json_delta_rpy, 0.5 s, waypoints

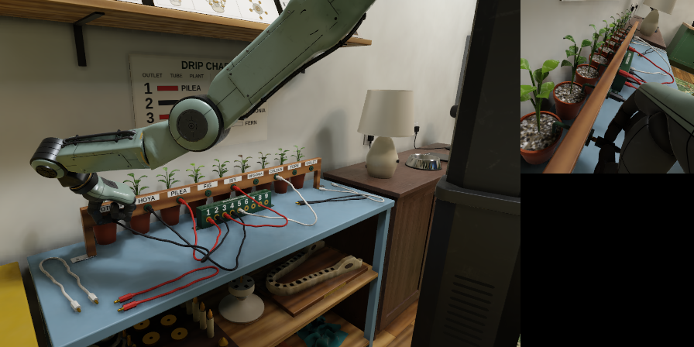R 691 142 881, 28 -8 -96, -27 -96 0, 0, tips 22 42 128, 24 67 131, 8 54 76, -14 52 67. Base. Camera -109 573 1263, 56 -78 -28, -81 -59 1

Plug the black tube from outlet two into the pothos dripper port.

{"arm": {"position": {"x": 12.8, "y": -0.1, "z": 0.8}, "rotation": {"roll": 0.1, "pitch": -0.1, "yaw": 0.0}, "thumb": {"thumb_x": 3.7, "thumb_y": 16.8, "thumb_z": -8.4}, "index": {"index_x": 4.0, "index_y": -17.2, "index_z": -11.1}, "middle": {"middle_x": 0.0, "middle_y": 0.0, "middle_z": -0.1}, "ring": {"ring_x": 0.0, "ring_y": 0.1, "ring_z": 0.0}}}
